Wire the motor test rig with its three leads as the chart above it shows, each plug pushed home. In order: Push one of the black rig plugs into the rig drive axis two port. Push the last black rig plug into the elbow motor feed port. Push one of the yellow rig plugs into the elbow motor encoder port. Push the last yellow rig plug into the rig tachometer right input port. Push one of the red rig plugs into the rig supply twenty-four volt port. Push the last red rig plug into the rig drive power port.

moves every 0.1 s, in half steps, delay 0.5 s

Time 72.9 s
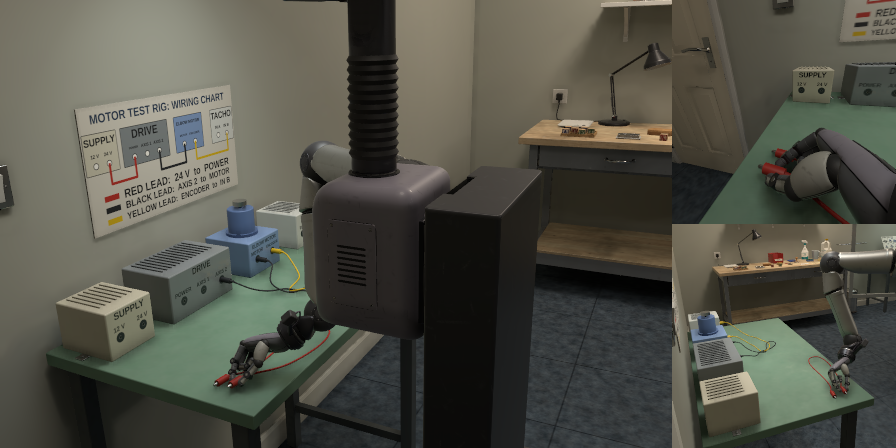C518 R449661519454564439420500560002t513530605i513552605m506537557r491535550e493566559

R438476556502566500500t500506498i501494498r500500499
R439480554502568500500t500507498i501493498m500500499
R437484554500568500500t500508497i501492498m500500498r500501498
R437488554500568500500t501510497i502491498m500500498
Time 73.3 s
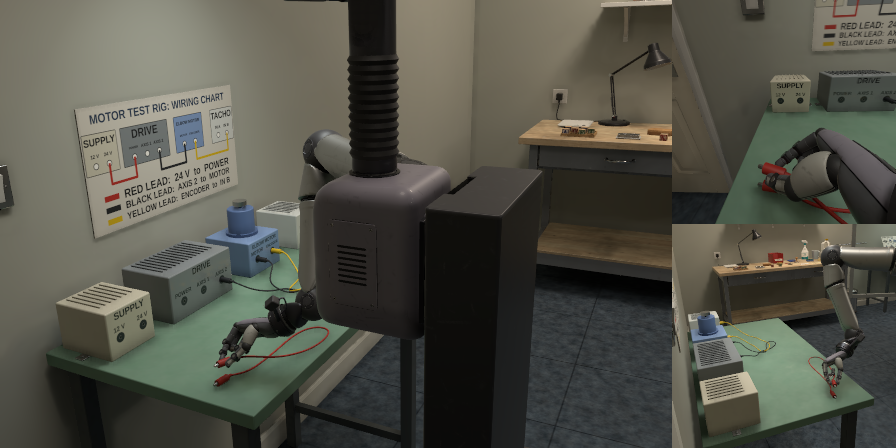C518 R441654527438564454441500580002t513530605i513552605m506537557r491535550e494563559

R435492553500568500500i502490497m500500498r500501498
R435494555500568500500t501511496m500501498
R435498553500568500500i501489496
R435500553500566500500
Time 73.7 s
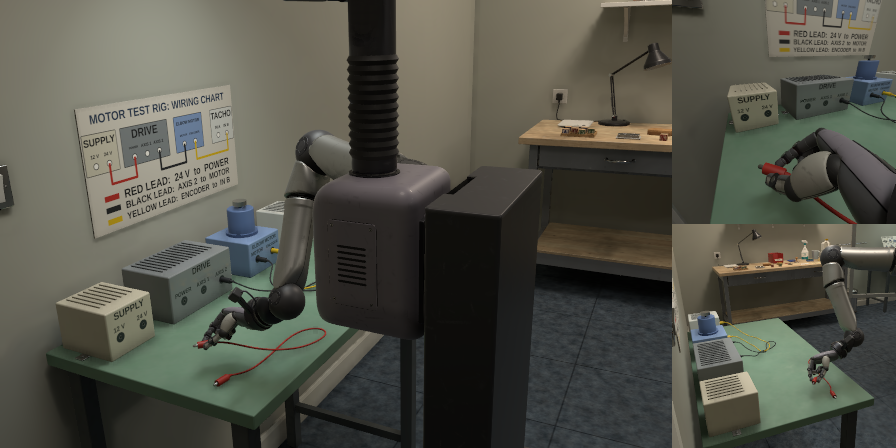C518 R430651538426564482476500597002t513530604i513552605m506537556r491535549e489563557

R436504549500564500500
R438506548500558500500
R445512537500540500500
R451518528
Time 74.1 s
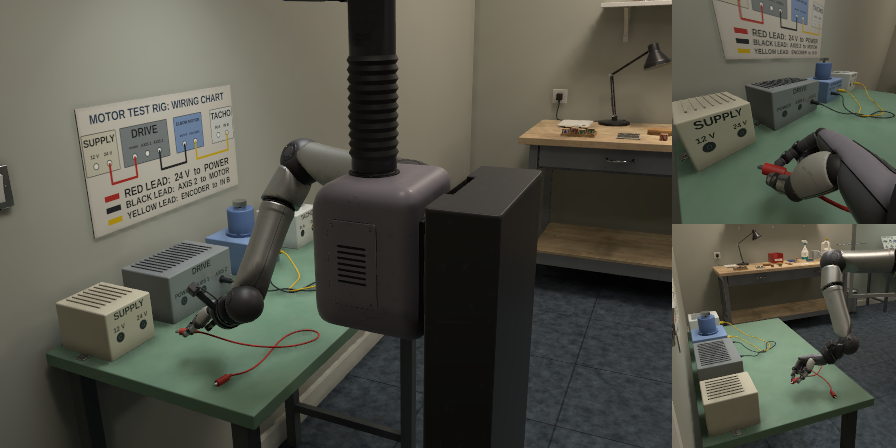C518 R418650549424564512516500599001t513531604i513552605m506538553r491536547e482567551

R456522521
R461520518502502500500
R473514510
Rt502509497i502491497
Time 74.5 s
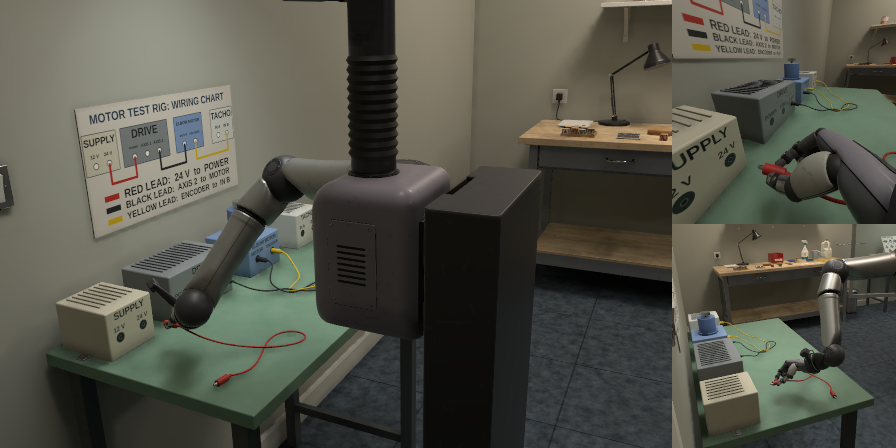C518 R407651558433564537548500588001t513531604i513552605m506538553r491536547e474574543

Rt502505499i501495499
Rt501504499i500496499m500500501r500500501
Rm500499502r500499502
hold
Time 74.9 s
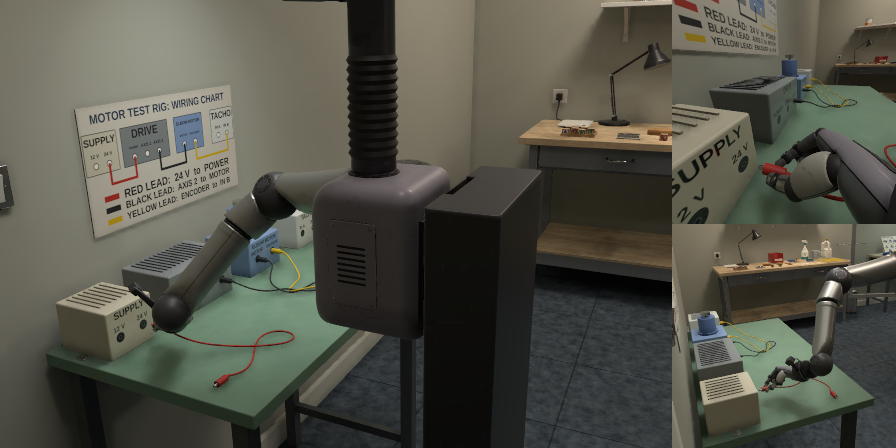C518 R400655562434564539551500586001t513531604i513552605m506538553r491536547e470580538

Rm500500502
hold
R502496498
hold
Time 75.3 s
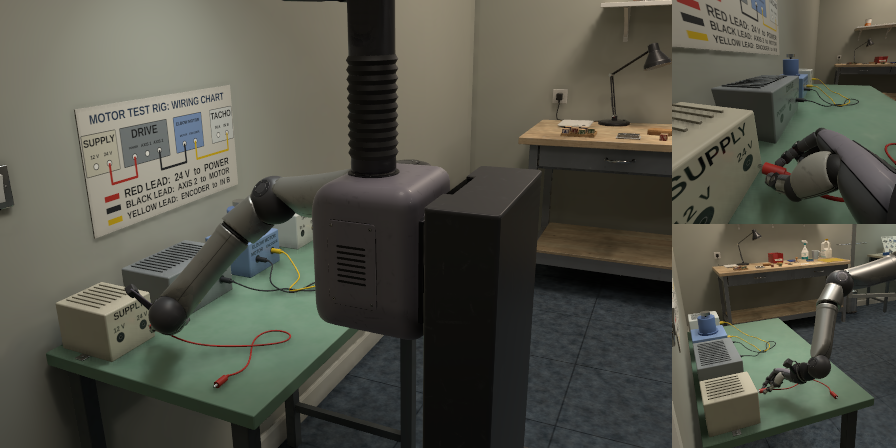C518 R400656562434564539551500586002t513530604i513553605m506538554r491536548e470580538

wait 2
R491498504497498495500
R482500508495496493500
R479500510
R482500508
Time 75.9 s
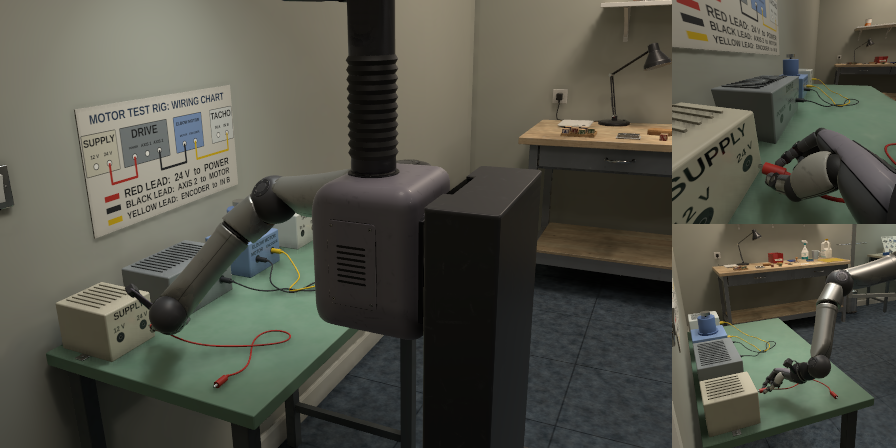C518 R400655562434564539551500586002t513530604i513553605m506537556r491535549e470580538

R484498507
R487496505
R491496502
Ri501494499r500500501
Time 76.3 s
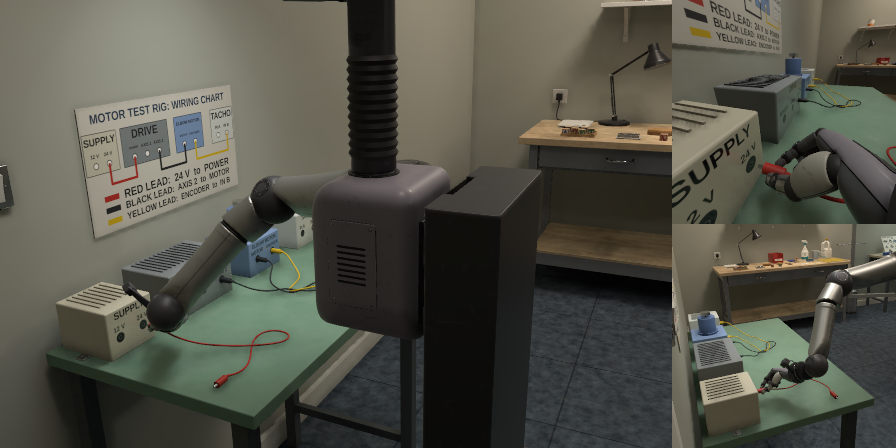C518 R398656563435567537550500587002t513530604i513553605m506537556r491535549e470580537

Rt502506498i501493498
Rt502507498i501491497m500500499r500500499
Rt502508498m500500498r500501498
Rt503509497i502490497
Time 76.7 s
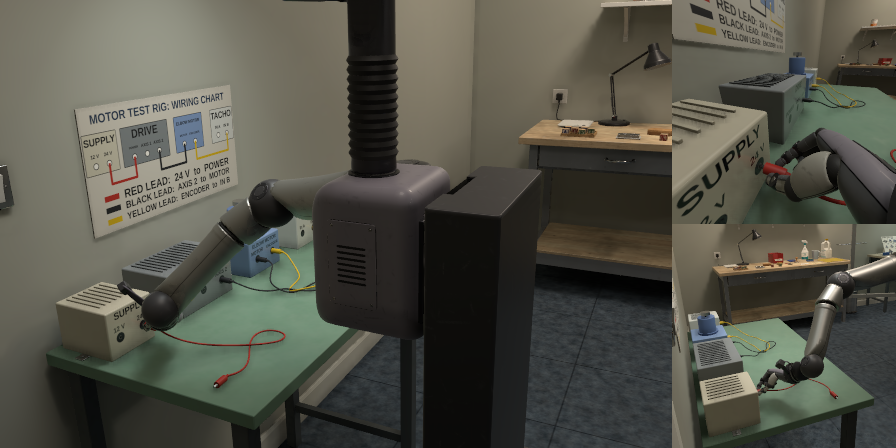C518 R396656564436567537550500587002t512530604i513553605m506537556r491535549e469581536

Rt503516494i503483494
Rt505525488i505475488
R494500501t504525488i505474488
R489500502m500500499r500500499
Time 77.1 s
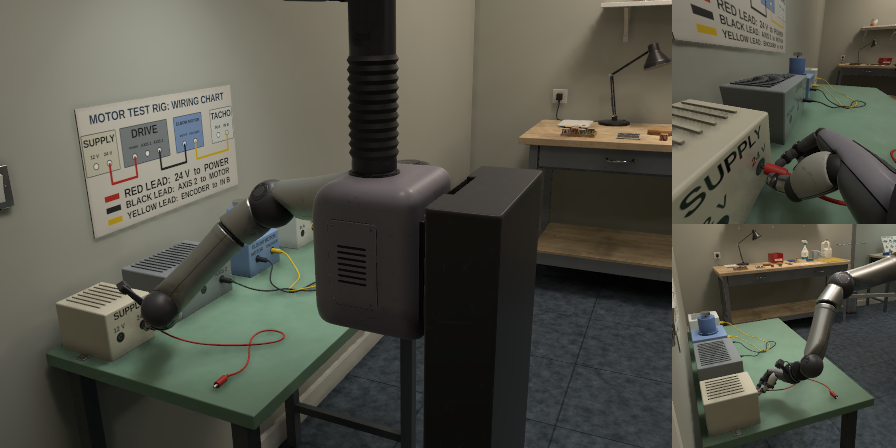C518 R396656564436567537550500587002t512531604i513552605m506538555r491535549e469581536

R485498503
R481498504t505524488i505474487
R476498505
R474500505
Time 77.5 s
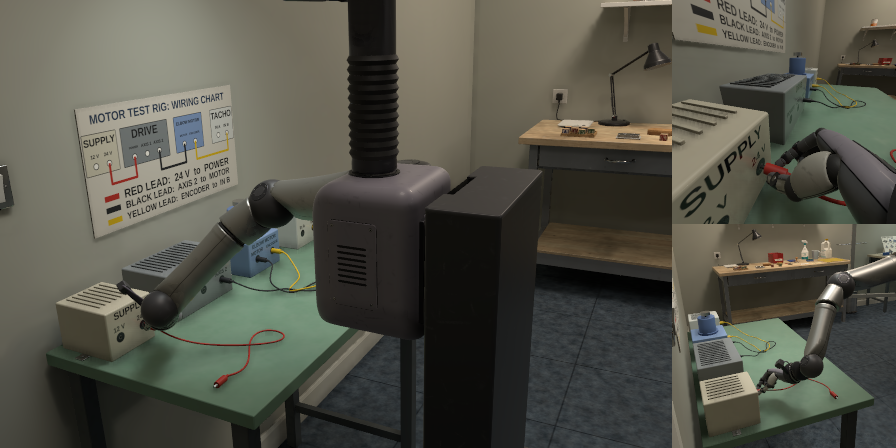C518 R396656564436567537550500587000t513532604i513552605m506537554r491536548e469582536

R474498505500498500500
R479500503
Rt504524488
hold
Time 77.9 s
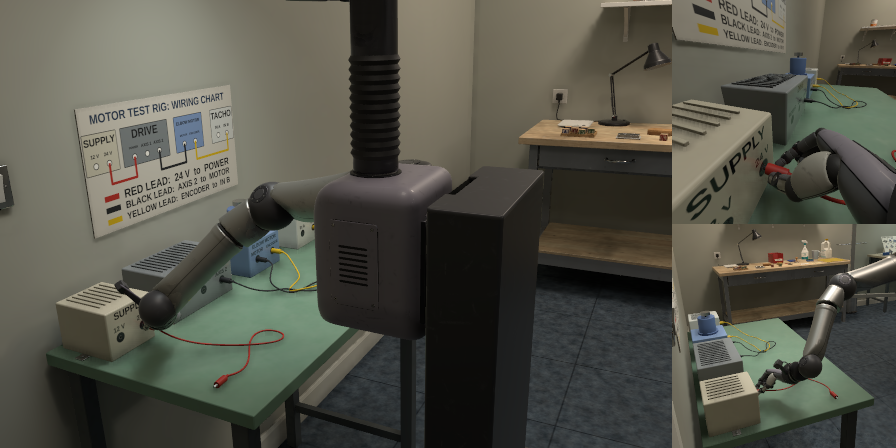C518 R394656565436567537550500587000t511533603i513552605m506537553r491536547e469583534

hold
R485502503
hold
R494500501t507523489i505473487
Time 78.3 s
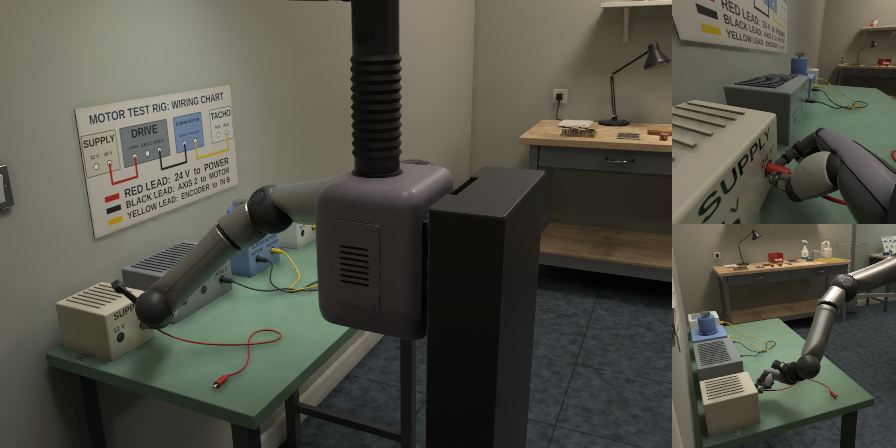C518 R393655565436567537550500587000t510534603i513553605m506537553r491536547e468584533

R498500498t505518493i504479492
R500498498t501506498i501493498
Rt499499500i499501500
Rt499498500i497502500
Rt500497500i499503500
Rt500496500i499504500
R500500498t502491500i499505499m500499504r500499504
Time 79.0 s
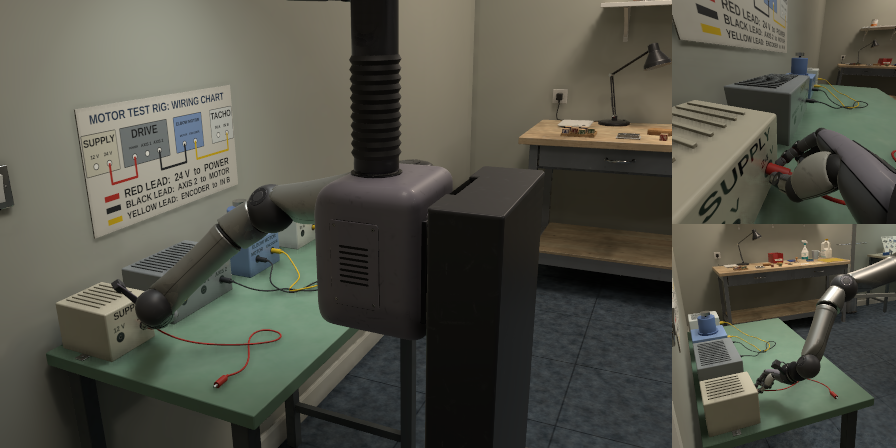C518 R393655565436567537550500587000t511533603i515553605m506537553r491536547e468583534

Rt502492501i499502500m500500505r500498505
Rt502494501i499499500m499500506r500498506
Rt502497501i500498500m499500505r500499504
R500496498m500500504r500500503
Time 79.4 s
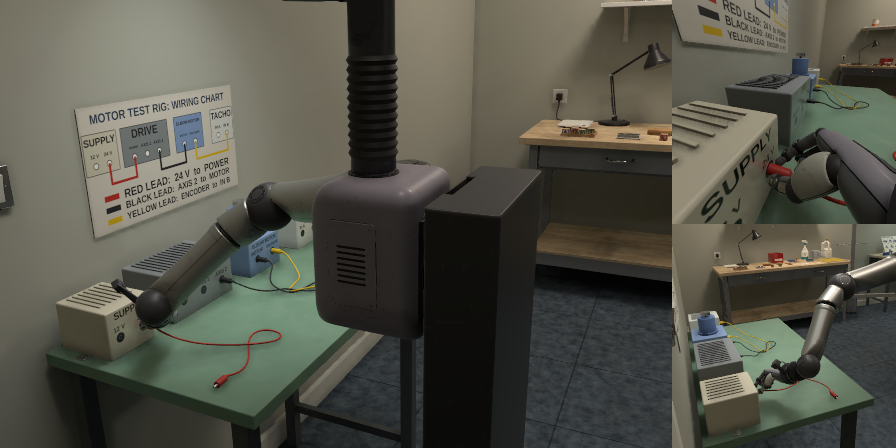C518 R393655565436567537549500587003t509531603i514556606m506537553r491536547e468582534

R505486495t501499500m500500503r500500502
R512472492t500499500
R521464488
R528460484
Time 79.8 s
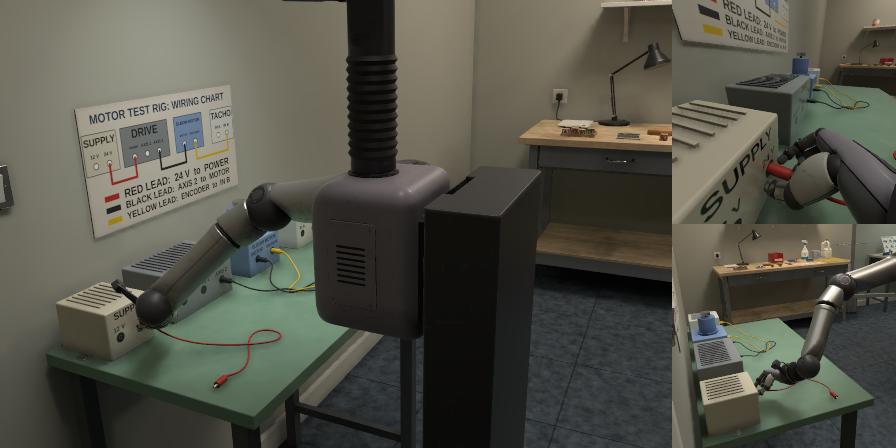C518 R393655565436567536549500587013t512522604i512559606m505537559r491534553e468582534

R540462478
R546462475
R547466474
R540472476
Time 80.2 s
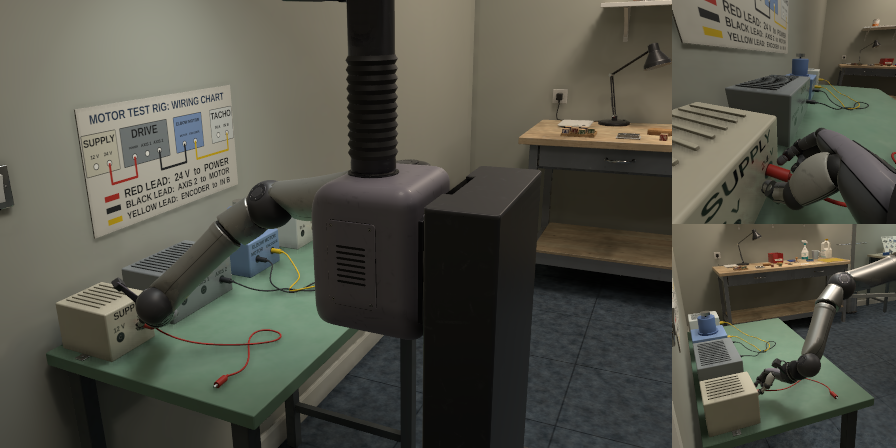C518 R394653564435567536549500587013t513521604i513558605m505537562r491534555e469579537

R526482483
hold
hold
R500498498
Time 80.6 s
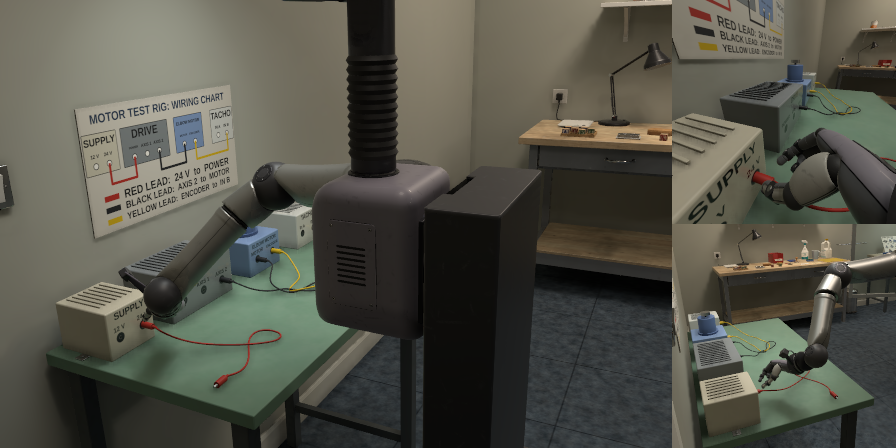C518 R400646561435567536549500587014t513521604i513558605m505537562r491534555e472571542

hold
hold
R516498493500486500500
R530498486502470500500
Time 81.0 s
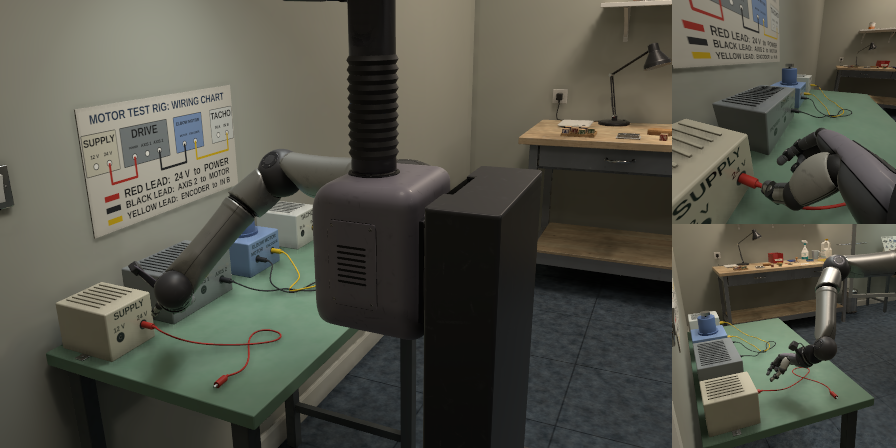C518 R405644559435567536549500587014t513521604i513558605m505537562r491534555e474569544

R547498480502452500500
R559498476500442502500e564468555
R563500473500436502500
R564502471500434502500
R562506469500434502500
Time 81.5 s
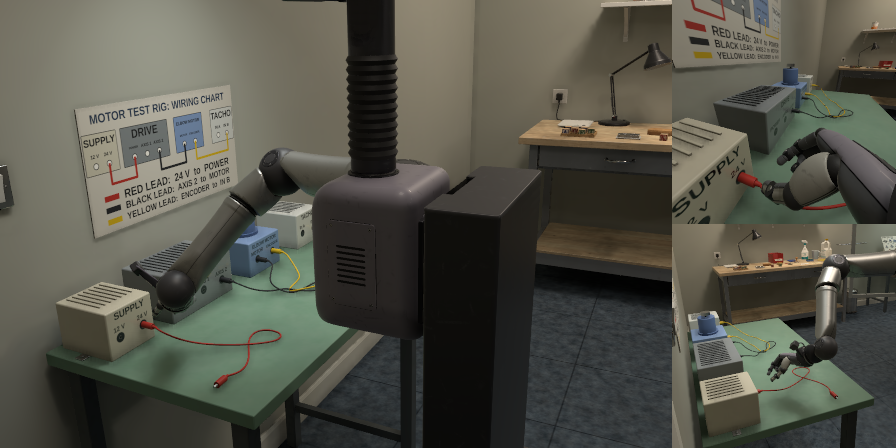C518 R406644558433567532543500590014t513521604i513558605m505537562r491534555e476567546

R562508469500434500500
R560510470500434500500
R560512470500434502500
R558516470498432502500
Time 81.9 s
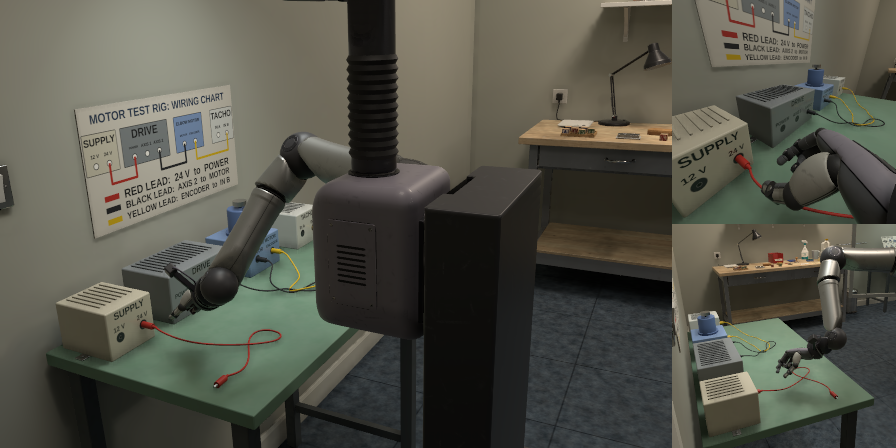C518 R415644554426566510514500599014t512521604i513558605m505537562r491534555e484562553

R558520470498432502500
R556522469500432502500
R556524469500434502500
R556526469500434502500
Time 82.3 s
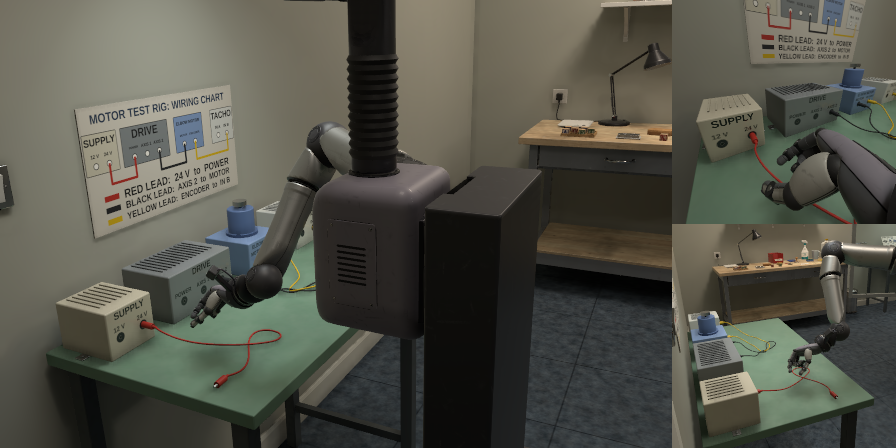C518 R426645548428566478470499595014t512521604i513558605m505537562r491534555e500559562

R556528471500436500500
R548526478500444500500
R538524484500454498500
R523514489500470498500e506508501
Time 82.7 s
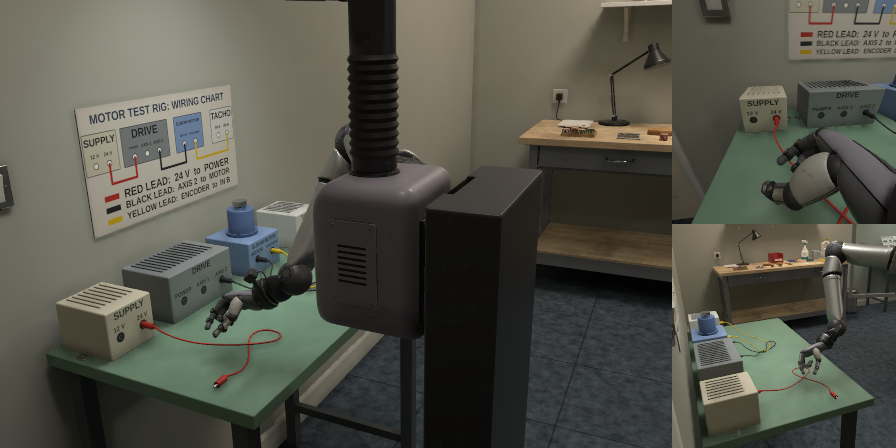C518 R436649542442565451436500576014t512521604i513558605m505537562r491534555e513561566

Re498502500
hold
hold
hold
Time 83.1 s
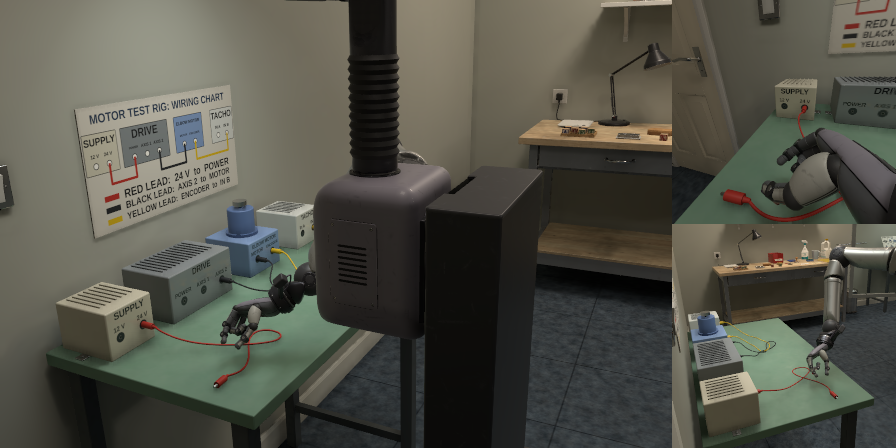C518 R446654537461564434414500551014t512521604i513558605m505537562r491534555e522566567

hold
hold
hold
R498500498
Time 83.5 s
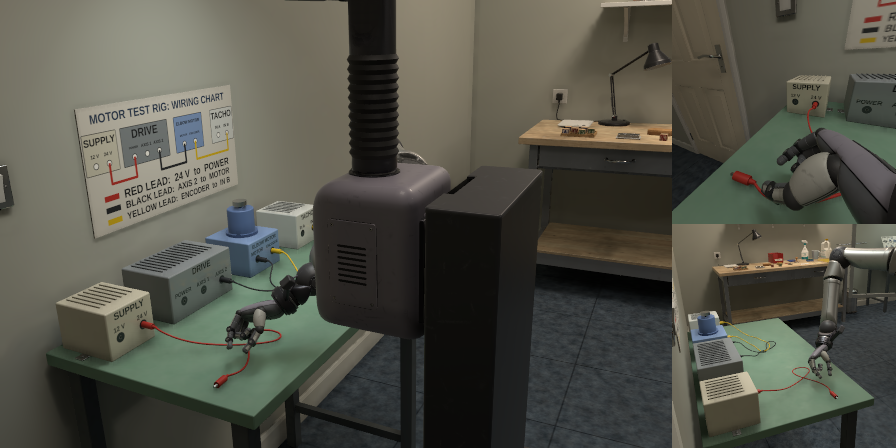C518 R447655536466565432411500545014t512521604i513558605m505537562r491534555e522566567

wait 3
R490508479
R480516461500498500500
R472524443
R468526440
R472530449500498500500
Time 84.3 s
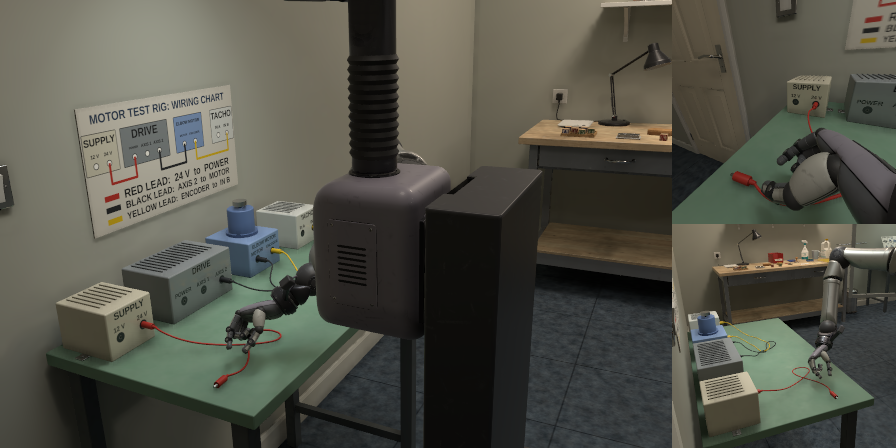C518 R447655536466565432411500545014t512521604i513558605m505537562r491534555e522566567

R482532463
R489532477
R495530485
R498522491
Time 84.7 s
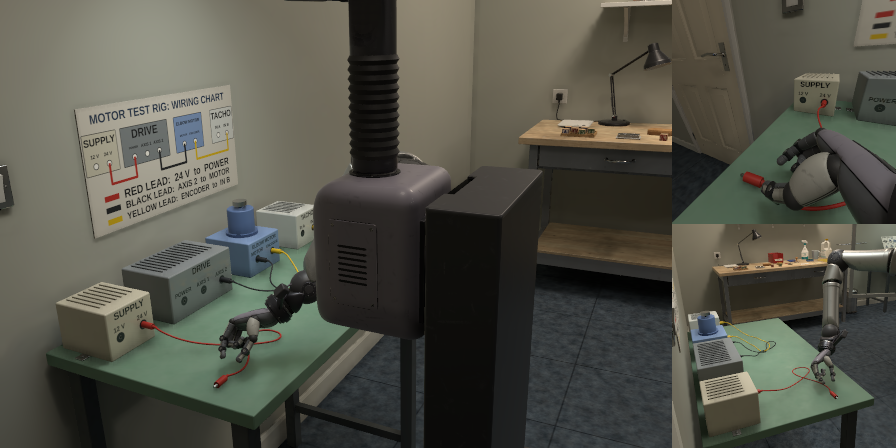C518 R443658529467564431410500544014t512521604i513558605m505537562r491534555e516570567

hold
hold
Rt500504500i500496500
hold
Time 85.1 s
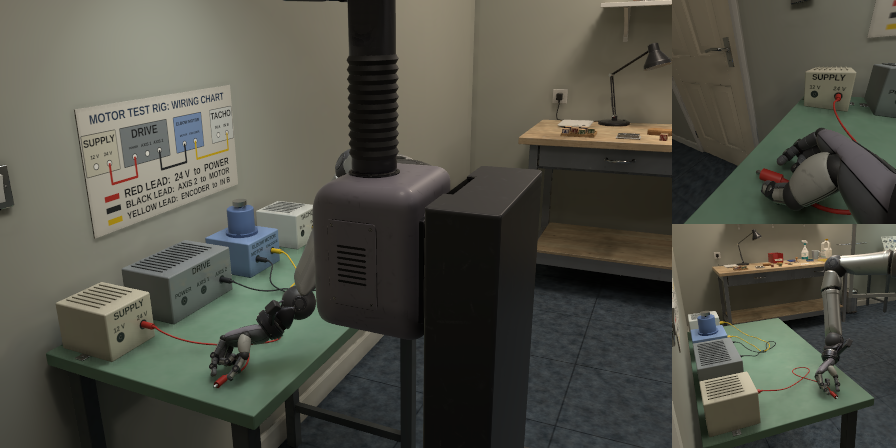C518 R441664524467564431410501543014t512521604i513558605m505537562r491534555e509574565

Rt499505500i500495500
Rt499504500i500495500
Rt499504500i500495500
Rt499504500i500494500
Rt499505500i500494500
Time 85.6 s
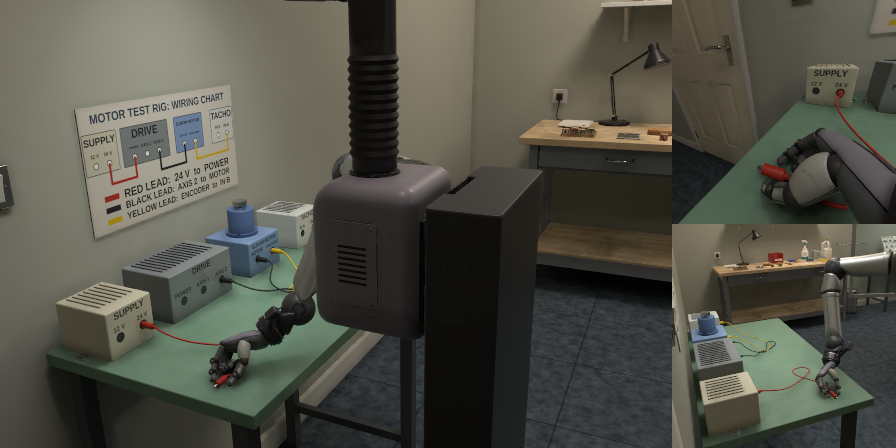C518 R441665523467564431410500543012t513522604i513557605m505537562r491534555e508575565

Rt499501499i500497499
Rt500505498i501494498
Rt500510497i501490496m500500497r500500498
Rt501512496i502488496
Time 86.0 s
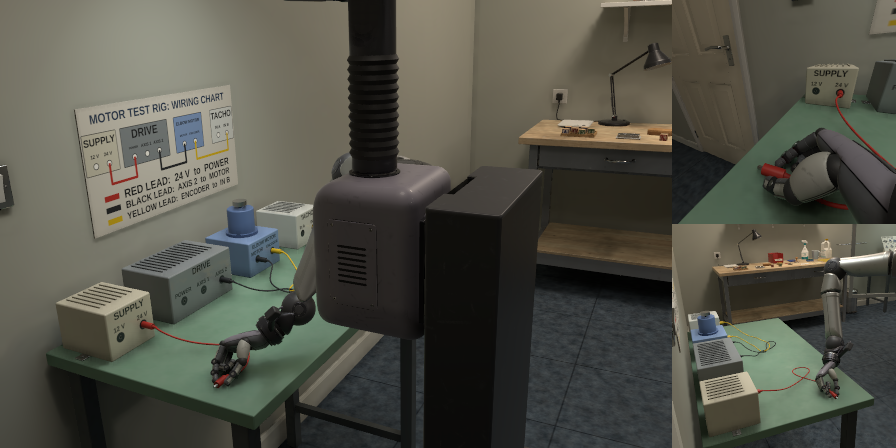C518 R441665523467564431410500543005t514527605i513552606m505537562r491534555e508575565

Rr500500497
Rt500512496m500500497
Rr500500498
Rm500500497r500500498
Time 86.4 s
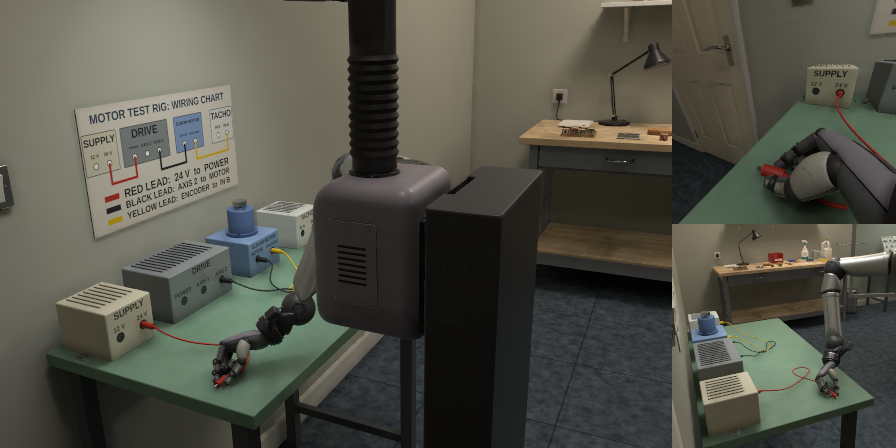C518 R441665523467564431410500543003t513527604i513550606m505537562r491534555e508575565

hold
Rm500500498r500500498
R498490500
R498470500m500500498r500501498
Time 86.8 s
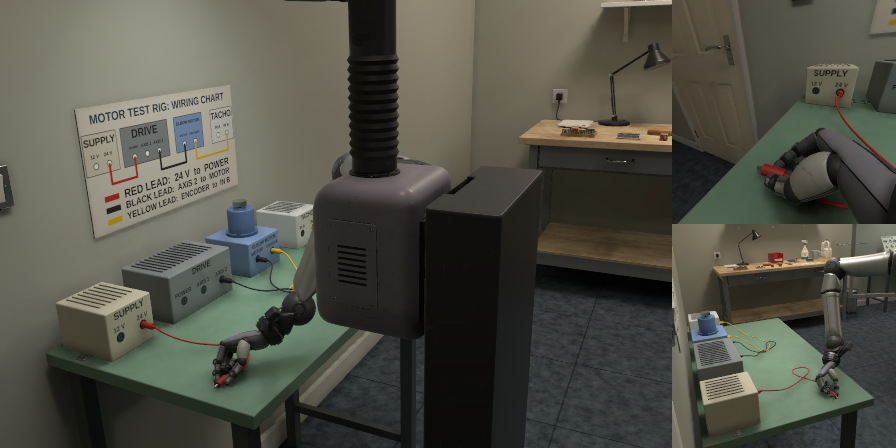C518 R441665523467564431410500543002t514528604i513550606m505537558r491534552e508575565

R495454511500508500500t500510497i501490496m500500498r500501498
R494450529500524500500t501506499i501493498m500501498
R491456551500542502500t501505499i501495498m500501500r500501500
R486464571500556502500m500500501r500501501
R483470584502566500500m500499502
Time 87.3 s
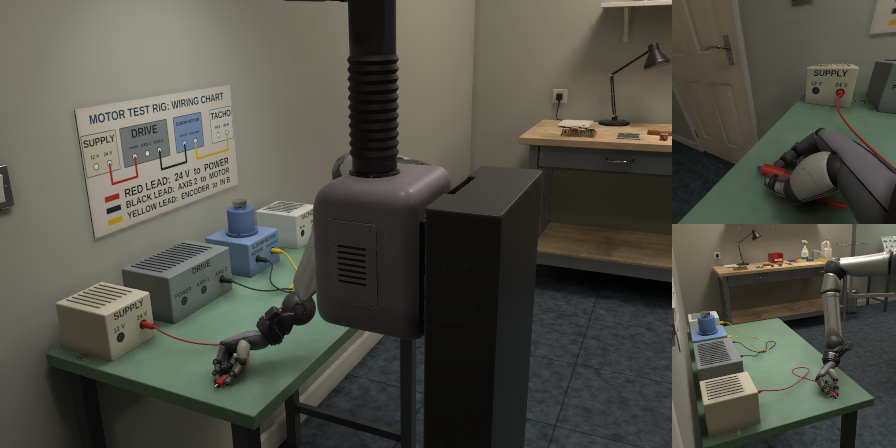C518 R441665523467564431410500543002t513528604i513550606m505537555r491534550e508575565

R480474590502570500500r500500501
R480478590500572498500t501507498i501493498
R478480589500574500500t501508498i501492498
R478482589500574500500t501510497i501491497m500501499r500500499
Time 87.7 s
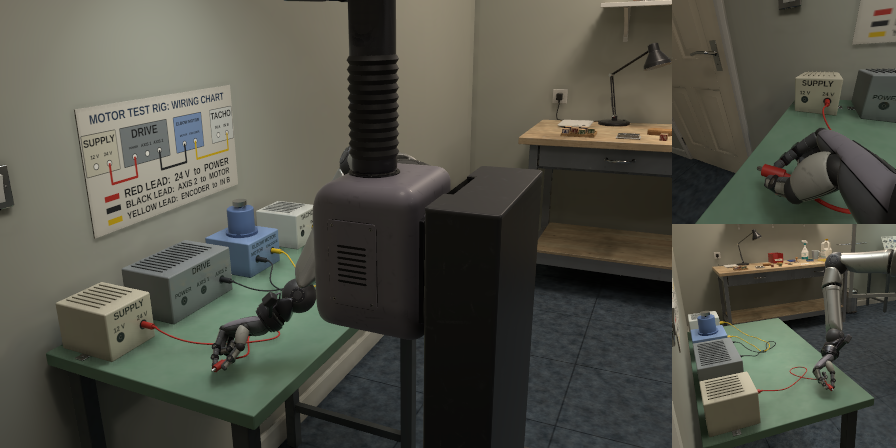C518 R439657530457564437418500557004t513527605i513550605m505538554r491535548e514569567

R476486589502574500500t501511497i501490497m500501498
R476490591502574498500t502512496i502489496r500501498
R474492589502574500500
R472496588500574500500m500500499
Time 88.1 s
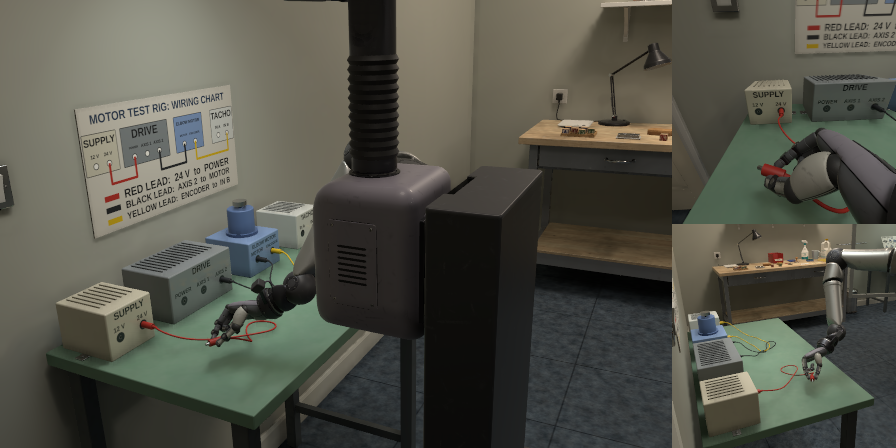C518 R435652546435564459447500585003t513528605i513550605m505537555r491535549e513566566

R472498588500574500500
R470500588500572500500e439524478
R469502585502570500500
R467508573502558500500
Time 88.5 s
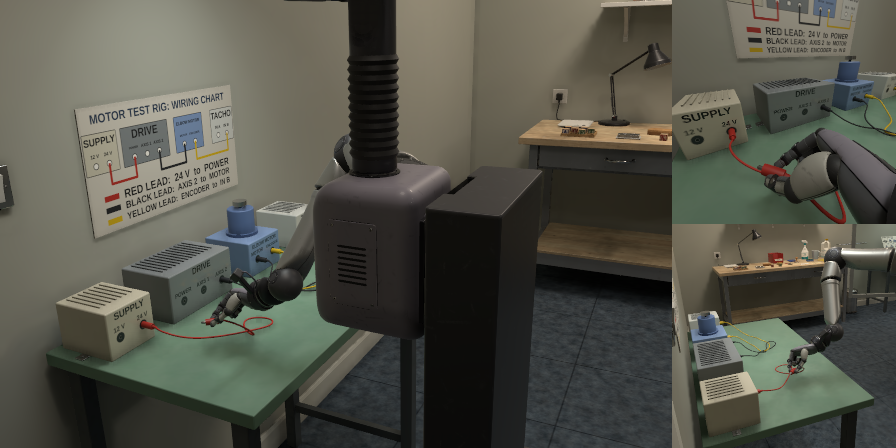C518 R431650561425564486482500598003t513528604i513550605m505538554r491536548e508566565

R463514555500540500500
R459520538500522500500
R457524527
R465520519
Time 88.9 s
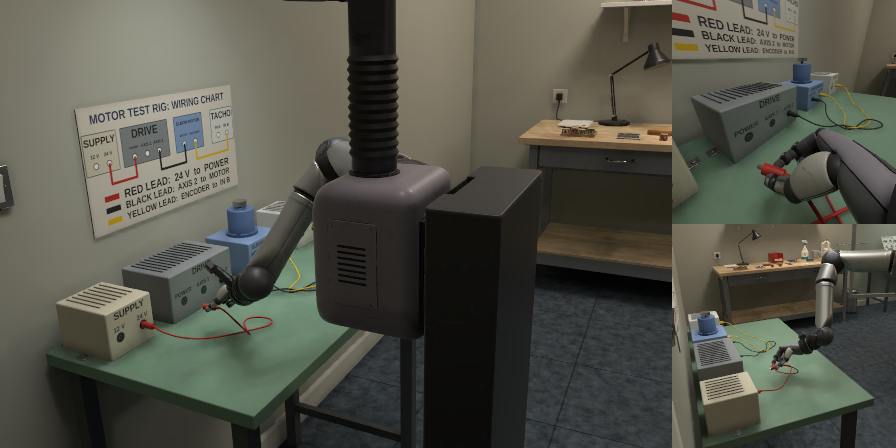C518 R426650579427564523530500595003t514528604i514550605m505538553r491536547e496569561

hold
Rt501510497i501490497
R498498498t500506498i500494498
Rt500505499i500495499m500500501r500499501
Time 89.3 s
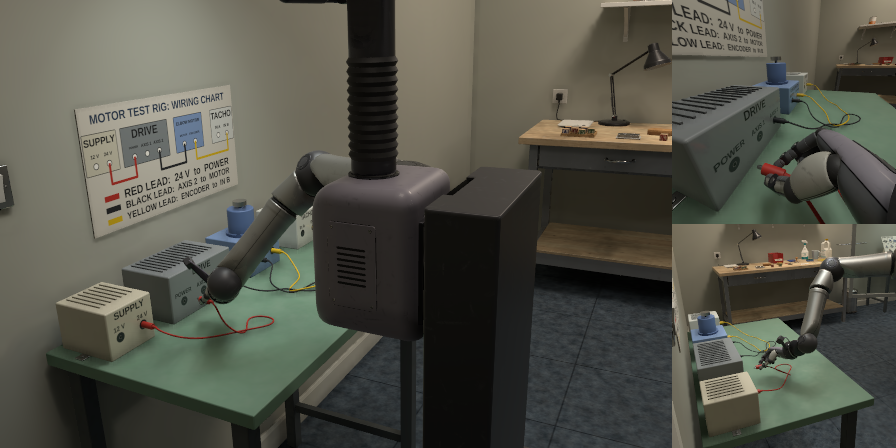C518 R420653590434564539551500586003t514528604i514550605m505538553r491536547e488575556

Rm500499502r500499502
R498498500
R491498504499498496500i501494498m500500502
R484498509497496493500
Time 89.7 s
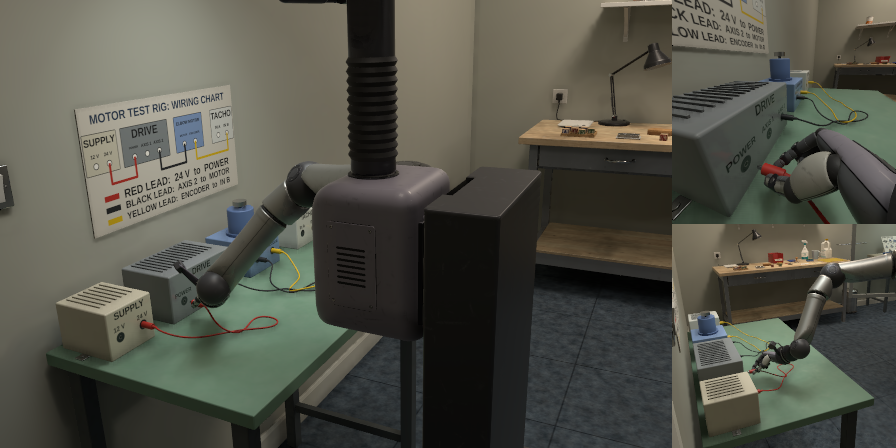C518 R416656592434564539552500586003t514528604i513550606m505538553r491536547e486577554

R479496510497494493500
R482496508
R484496507
R487498505
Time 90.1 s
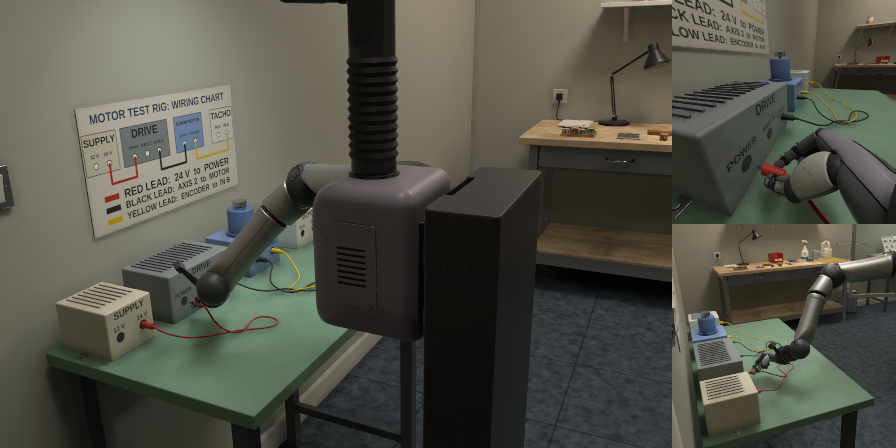C518 R416656592434564539551500586003t514528605i513550606m505537555r491535549e485577554

hold
Rt502507498r500500501
Rt502508498i501493498
Rt502509497i501492497m500500499r500500499
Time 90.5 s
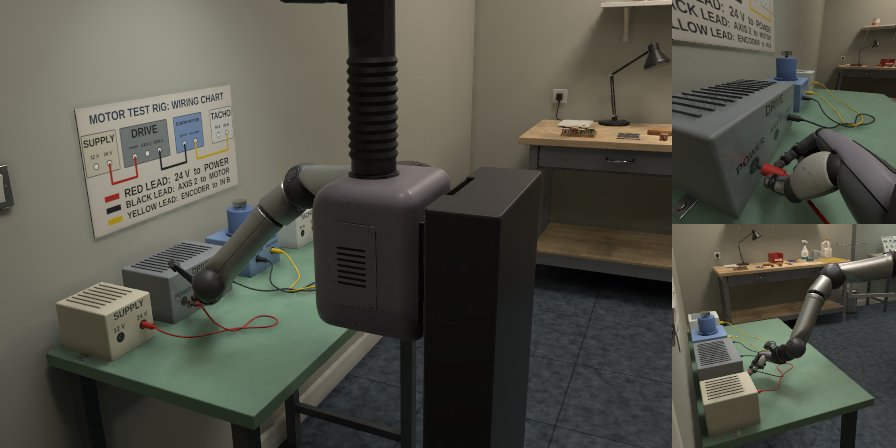C518 R413656594436567537549499587003t514528605i513550606m506537556r491535549e484578553

Rt503510497i502490497m500500498
Rt503511497i502489497r500501498
Rt503518493i503482493
Rt504526488i505474487
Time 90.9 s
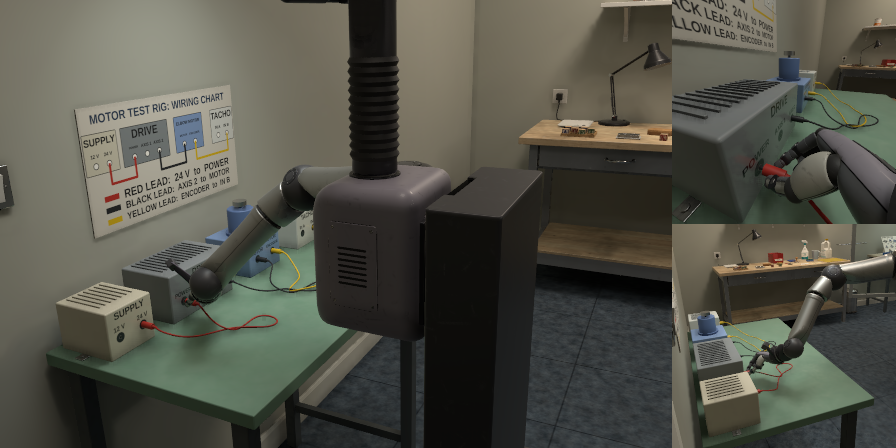C518 R412656595436567537549499587003t513528605i513550606m506537556r491535549e483578552

R494498501t505527487i506473486
R489498502m500500499
R483496502
R479496503
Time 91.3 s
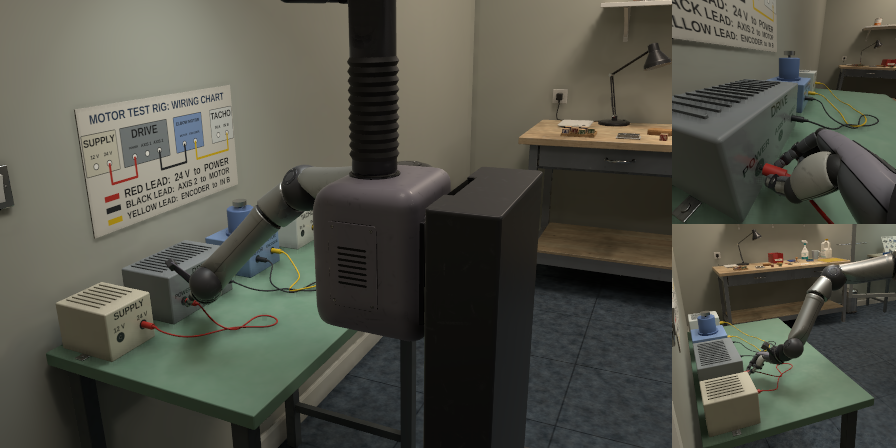C518 R412656595436567537549499587002t513529604i513550606m506537554r491536548e483578552

R474498505
R472498504
R472498504500500502500
hold
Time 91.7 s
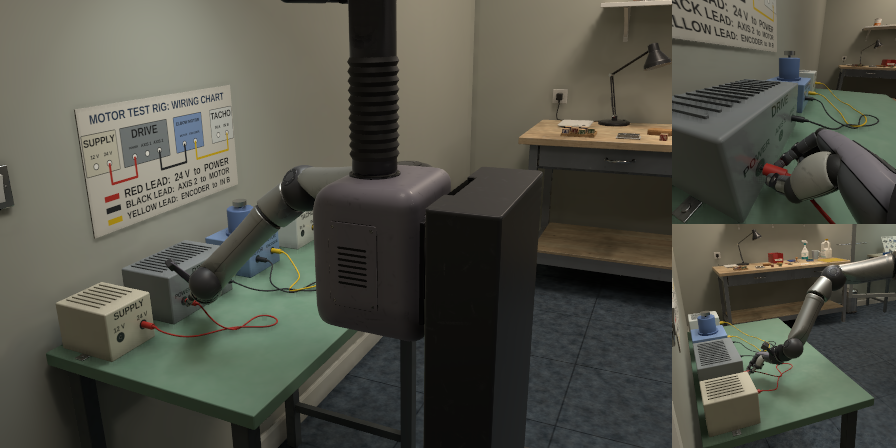C518 R411656595436567537549499587001t513530604i513550606m506537553r491536547e483579552

Rt504525488i506472485r500500499
hold
hold
R492498500
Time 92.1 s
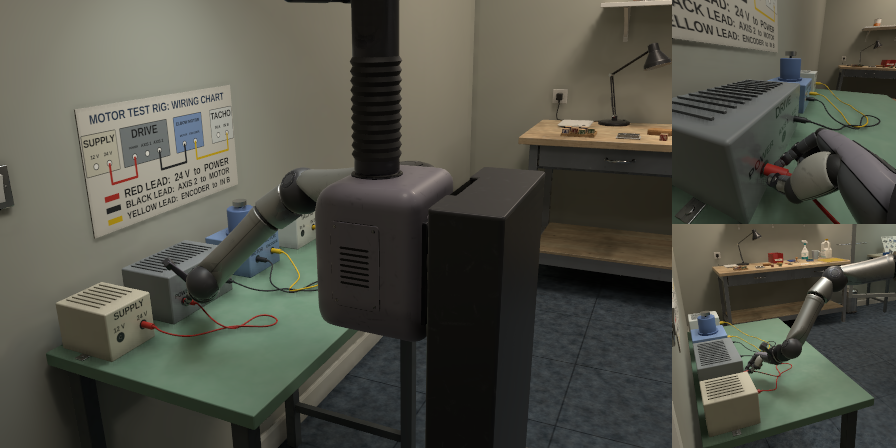C518 R410656595436568537550499587001t512530604i513550606m506537553r491536547e481580550

R498498498t504519492i504477490
Rt501507498i501492498
R498500498t500499500i500501500
Rt500498500i499502500
Rt500497500i500502500
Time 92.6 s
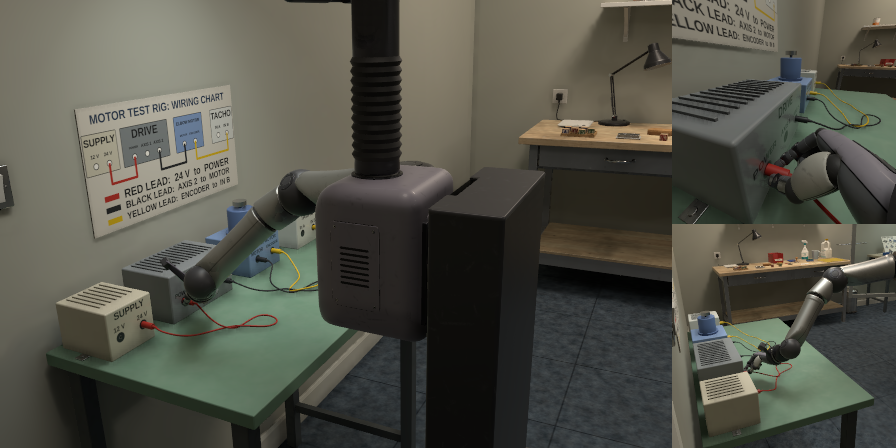C518 R409655595436567537550500587000t510531603i513551606m506537553r491536547e481580550

R498498500t500496500i500503500
Rt501493500i500505499m500500503r500499504
Ri500504499m500499504r500497505
Rt502495501i500502500m500499507r500498506
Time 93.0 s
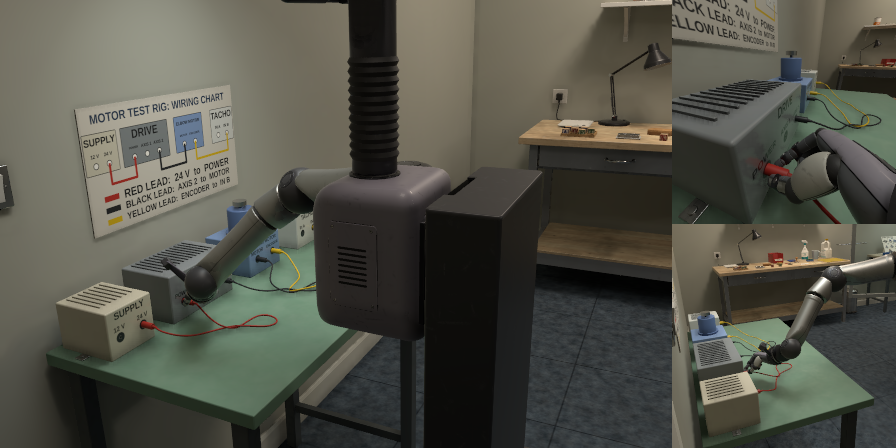C518 R409655595436567537549500587003t510530604i513553606m506537553r491536547e482579551

Rm500499506r500499505
R503496497i500499500m500500505
R508482493m500500502r500500502
R517464489m500501501
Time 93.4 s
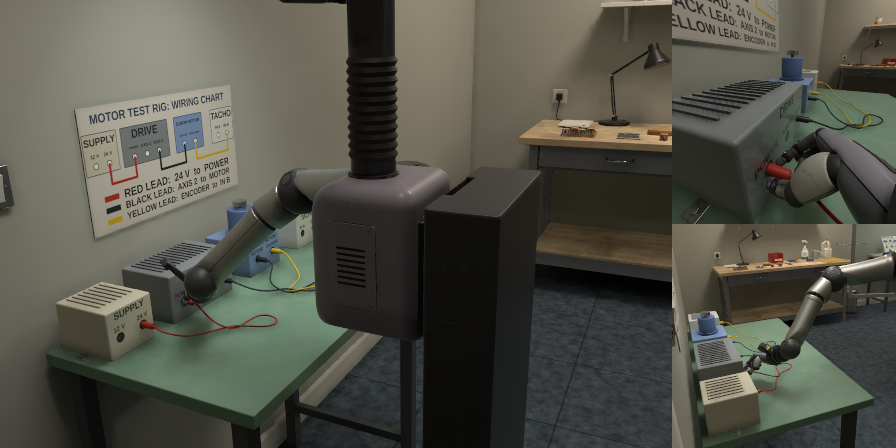C518 R409655595436567537549500587010t511524604i513557606m506537554r492535549e482579551

R533452481r500500501
R547450472
R554454467
R552460469e548464531
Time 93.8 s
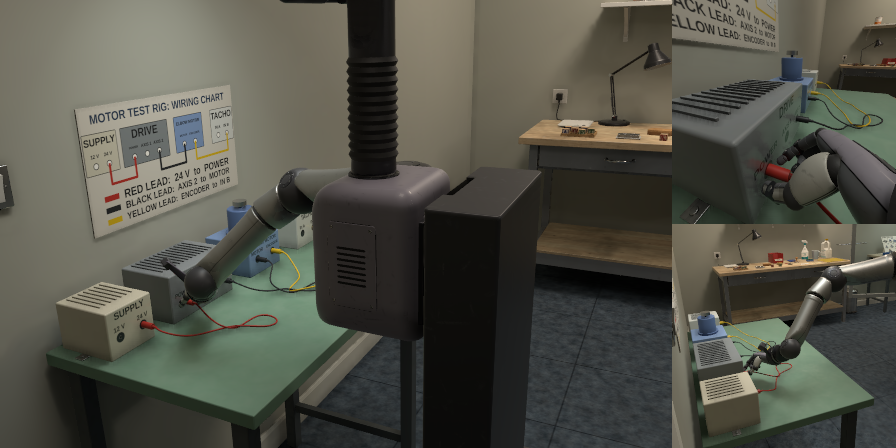C518 R409655595436567537549500587014t512521605i513558606m506536561r492534554e482579551

R536472477e533478520
hold
hold
hold
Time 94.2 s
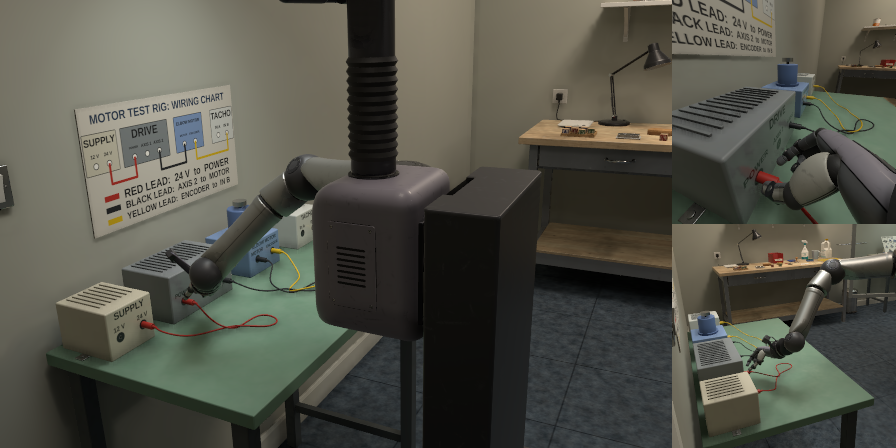C518 R414649593436567537549500587014t512521605i513558605m506537562r492534555e486572555

R500498498
hold
R506492491
R515484477
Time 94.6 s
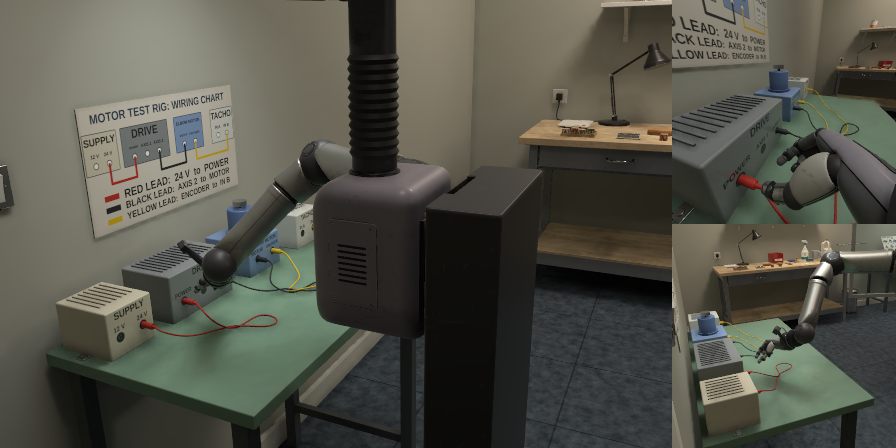C518 R421644589435567537549500587014t512521605i513558605m506537562r492534556e492567559

R529474461
R539466445
R546460439
R547458435
